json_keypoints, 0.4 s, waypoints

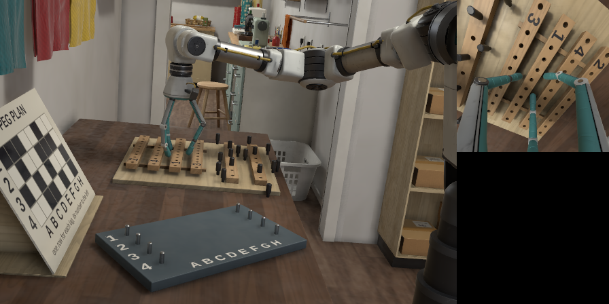R 627 -421 37, 0 0 -100, 100 6 0, 54, tips 0 -34 200, 29 17 200, -29 17 200. Base. Camera 471 1026 453, 1 -96 -27, -100 -3 9
{"arm": {"points": [626.7, -421.1, 157.2, 589.5, -423.8, 37.3, 663.7, -419.1, 37.2], "thumb": [0.0, -33.7, 199.8], "index": [29.1, 16.9, 199.8], "middle": [-28.7, 16.9, 199.8]}, "base": [0.0, 0.0, 0.000]}

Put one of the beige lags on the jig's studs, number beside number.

{"arm": {"points": [625.5, -419.5, 157.9, 588.1, -422.2, 37.9, 662.8, -417.4, 37.9], "thumb": [0.0, -33.9, 199.8], "index": [29.4, 17.2, 199.9], "middle": [-29.0, 17.1, 199.9]}, "base": [0.0, 0.2, 0.000]}
